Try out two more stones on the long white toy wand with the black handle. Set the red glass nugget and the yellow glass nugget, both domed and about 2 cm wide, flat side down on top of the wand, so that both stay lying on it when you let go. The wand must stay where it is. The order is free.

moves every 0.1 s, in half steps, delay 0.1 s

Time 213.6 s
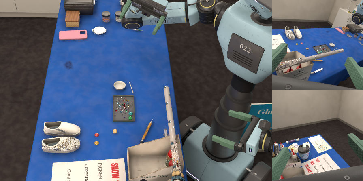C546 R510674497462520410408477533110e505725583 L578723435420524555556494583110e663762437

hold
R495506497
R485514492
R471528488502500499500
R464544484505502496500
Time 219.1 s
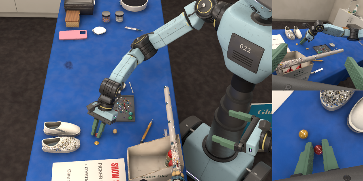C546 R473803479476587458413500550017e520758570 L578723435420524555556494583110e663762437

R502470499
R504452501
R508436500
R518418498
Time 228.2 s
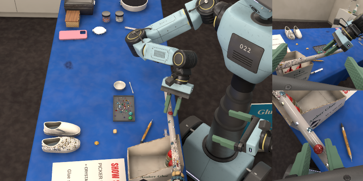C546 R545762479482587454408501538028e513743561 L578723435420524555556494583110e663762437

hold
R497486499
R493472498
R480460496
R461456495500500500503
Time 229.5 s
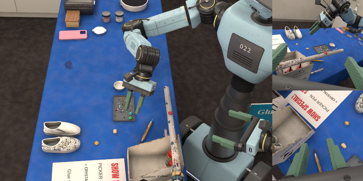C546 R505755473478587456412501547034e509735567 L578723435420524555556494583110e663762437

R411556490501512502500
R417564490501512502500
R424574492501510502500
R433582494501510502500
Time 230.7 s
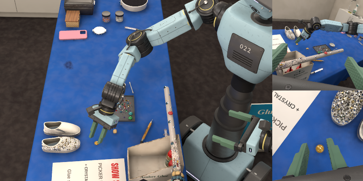C546 R473797469471587460419500559034e514746562 L578723435420524555556494583110e663762437

hold
hold
R500508500
R500516500
R499522498
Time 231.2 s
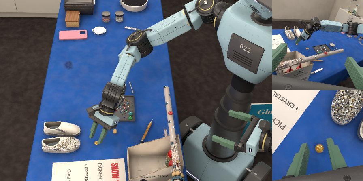C546 R473798469471587460419500559034e515747562 L578723435420524555556494583110e663762437

R500524500
R502520499
R500514500
hold
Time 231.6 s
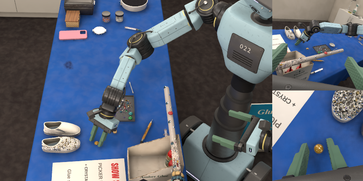C546 R473802469471587460419500559034e516749562 L578723435420524555556494583110e663762437

hold
R500502500
hold
R500502500502500499489
hold
R500500500500500500500
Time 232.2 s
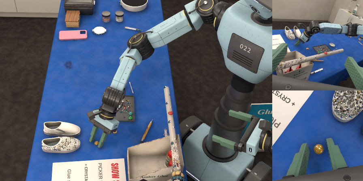C546 R473803469471587460419500559034e516749561 L578723435420524555556494583110e663762437

hold
hold
R500500500500500500491
hold
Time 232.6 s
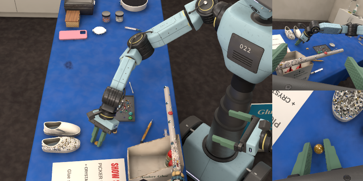C546 R473803469471587460419500559023e516749561 L578723435420524555556494583110e663762437

hold
hold
R500486500
R500470500
R504450501
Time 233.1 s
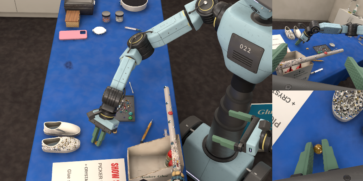C546 R473802469471587460419500559017e516748562 L578723435420524555556494583110e663762437

R511436503
R521418508500496500500
R531408513500488500500
R545408517500478500500
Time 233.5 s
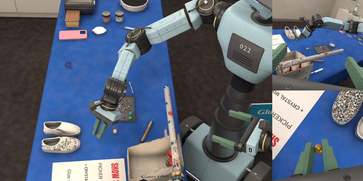C546 R476788470472587460418500558017e513744565 L578723435420524556556494583110e663762437

R557412520500470500500
R568420525499466498500
R578428528499466498500
R583438533499466498500
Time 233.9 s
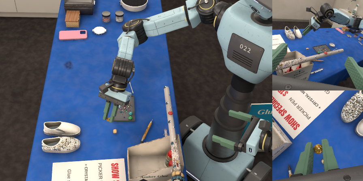C546 R488768475480587454408500540017e509738574 L578723435420524556556494583110e663762437

R588444535499464498500
R595452537500464500500
R598460539500464500500
R600470540499464498500
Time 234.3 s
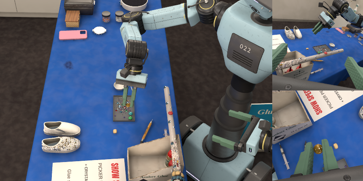C546 R507756483492586450401499515017e507734582 L578723435420524556556494583110e663762437

R603478541499466498500
R603486543499470498500
R599498543499476498500
R585512537501484497500
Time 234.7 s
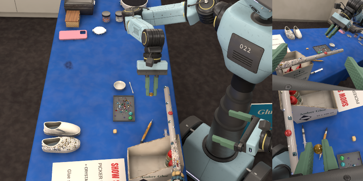C546 R529750492504586449401499490017e507732588 L578723435420524556556494583110e663762437

R567520527
R543526516
R522528510
R508518504
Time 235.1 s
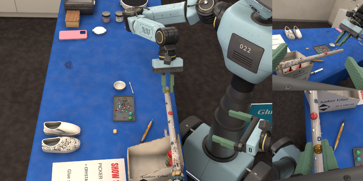C546 R543754499508586449401499483017e508734590 L578723435420524556556494583110e663762437

R503504501
hold
R500500500
hold
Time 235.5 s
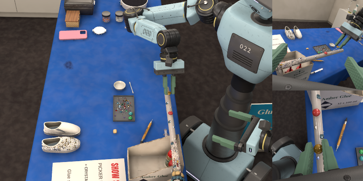C546 R545757499508586450401500483017e509735591 L578723435420524555556494583110e663762437

R500506500
R502512499
R502516499
R502520499
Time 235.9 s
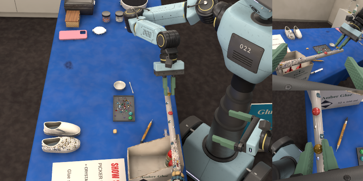C546 R545758499508586450401500483017e509735591 L578723435420524555556494583110e663762437

R502520499
R500516500
R499510498
R500508500
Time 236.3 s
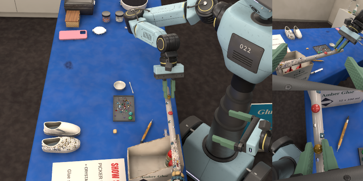C546 R545762499508586450401500483017e510737592 L578723435420524555556494583110e663762437

hold
hold
hold
R500500500500500500511
hold
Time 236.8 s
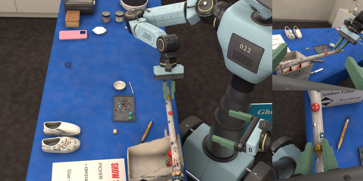C546 R545763499508586450401500483017e510738592 L578723435420524555556494583110e663762437

hold
hold
R500492500
R499480498
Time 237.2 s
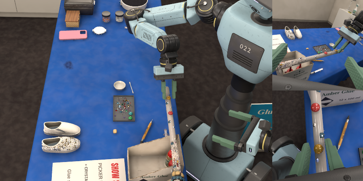C546 R545763499508586450401500483028e510738592 L578723435420524555556494583110e663762437

R497462497500500500528
R495446491
R493438485500500500540
R488438476500500500538
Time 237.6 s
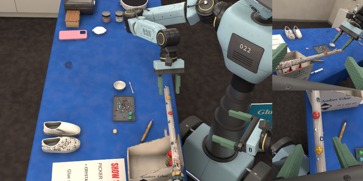C546 R544753498508586450401500483063e508735589 L578723435420524555556494583110e663762437

R485450473500500500530
R486466475
R491480484
R496492493
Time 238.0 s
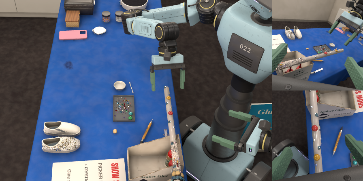C546 R541743493508586450401500483100e507731581 L578723435420524555556494583110e663762437

hold
hold
hold
hold
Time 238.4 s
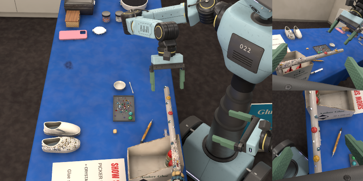C546 R541743492508586450401500483100e507731580 L578723435420524555556494583110e663762437

hold
hold
hold
hold
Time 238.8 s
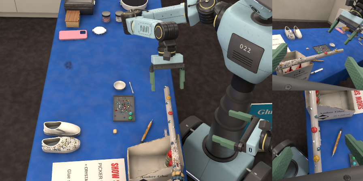C546 R541743492508586450401500483100e507731580 L578723435420524555556494583110e663762437

done
